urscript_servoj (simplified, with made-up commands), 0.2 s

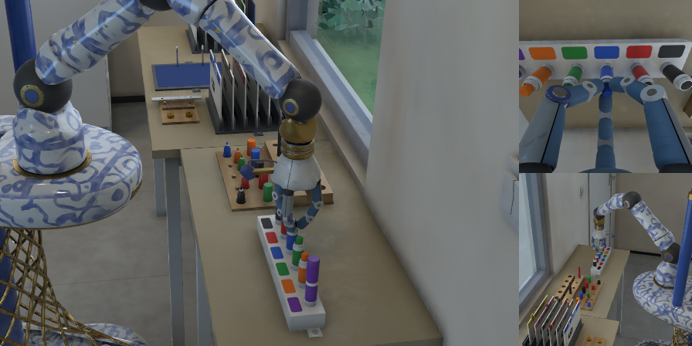R joints -3 43 -17 85 14 55 -100, 586 -79 96, 0 0 -100, 14 99 0, 10, tips 0 -11 146, 12 7 147, -13 7 147. Torso joints 509. Base. Camera 758 -1243 867, -18 85 -49, 98 22 3
servoj([-0.0490, 0.7430, -0.3018, 1.4811, 0.2509, 0.9587, -1.7534])
rq_move(236)
set_thumb([0.000, -0.011, 0.146])
set_index([0.012, 0.007, 0.147])
set_middle([-0.013, 0.007, 0.147])
set_torso([0.509])
set_base([0.000, 0.000, 0.0000])

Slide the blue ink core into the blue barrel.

servoj([-0.0561, 0.7184, -0.3053, 1.4786, 0.2421, 0.9844, -1.7435])
rq_move(231)
set_thumb([0.000, -0.014, 0.146])
set_index([0.014, 0.008, 0.147])
set_middle([-0.014, 0.008, 0.147])
